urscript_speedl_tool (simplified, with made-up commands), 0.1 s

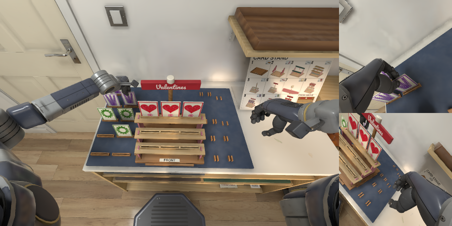R 291 402 234, 0 100 -1, -29 1 96, 32, tips 15 23 124, 21 70 126, 4 70 125, -12 71 122, -27 73 109. L -220 553 523, 0 99 10, -1 10 -99, 0, tips 14 -40 124, 23 -52 125, 6 -53 125, -10 -41 57, -21 -40 53. Base. Head 0 54. Camera 682, 0 81 58, 100 0 0

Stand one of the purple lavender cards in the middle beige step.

right: speedl(in_tool([0.000, 0.000, 0.000, 0.00, 0.00, 0.00]), a=5)
right: rq_move(169)
right: set_thumb([0.000, 0.000, 0.000])
right: set_index([0.000, 0.000, 0.000])
right: set_middle([0.000, 0.000, 0.000])
right: set_ring([0.000, 0.000, 0.000])
right: set_little([0.000, 0.000, 0.000])
left: speedl(in_tool([-0.004, -0.007, -0.062, 0.00, 0.00, 0.00]), a=5)
left: rq_move(254)
left: set_thumb([0.000, 0.000, 0.000])
left: set_index([0.000, 0.000, 0.000])
left: set_middle([0.000, 0.000, 0.000])
left: set_ring([0.000, 0.000, 0.000])
left: set_little([-0.002, -0.004, -0.009])
set_base([0.000, 0.000, 0.00])
set_head([0.00, 0.00])
